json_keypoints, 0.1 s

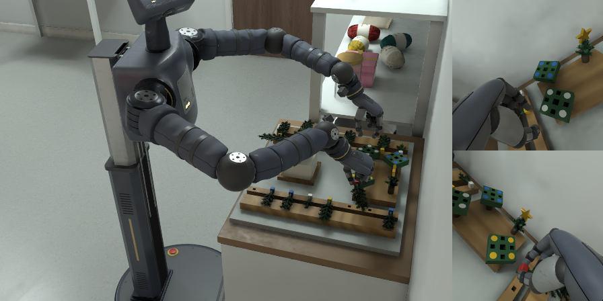R 650 -113 122, -1 12 -99, 99 14 1, 1, tips 15 34 124, 16 57 126, 7 44 66, -10 40 58, -22 41 53. L 686 144 127, -3 -13 -99, -99 15 1, 15, tips 15 -25 124, 15 -68 125, 7 -43 74, -10 -40 66, -22 -39 60. Base. Camera 559 -1404 1100, -19 81 -56, 98 19 -5
{"right": {"points": [651.1, -128.3, 240.9, 639.5, -114.9, 121.8, 660.7, -111.9, 122.0], "thumb": [15.1, 33.9, 124.3], "index": [15.9, 56.9, 125.5], "middle": [6.8, 43.7, 65.8], "ring": [-9.8, 40.5, 58.4], "little": [-21.7, 40.7, 53.2]}, "left": {"points": [688.9, 159.0, 245.9, 668.3, 146.7, 127.0, 703.2, 141.3, 126.7], "thumb": [15.3, -25.5, 124.4], "index": [14.9, -68.4, 125.2], "middle": [6.6, -43.2, 74.0], "ring": [-9.8, -40.1, 66.1], "little": [-21.5, -38.9, 59.5]}, "base": [0.0, 0.0, 0.000]}

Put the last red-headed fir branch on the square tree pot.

{"right": {"points": [620.5, -96.6, 261.8, 606.3, -87.4, 142.6, 625.2, -79.6, 142.7], "thumb": [16.3, 46.1, 120.7], "index": [17.9, 44.6, 121.0], "middle": [6.7, 43.7, 63.9], "ring": [-9.9, 40.8, 57.7], "little": [-21.5, 41.1, 51.9]}, "left": {"points": [731.9, 173.7, 215.6, 712.1, 160.4, 96.6, 746.9, 155.1, 96.7], "thumb": [15.4, -25.4, 124.5], "index": [14.7, -68.6, 125.2], "middle": [6.5, -43.7, 73.4], "ring": [-9.8, -40.1, 65.7], "little": [-21.3, -38.9, 58.9]}, "base": [-0.2, 0.0, 0.000]}
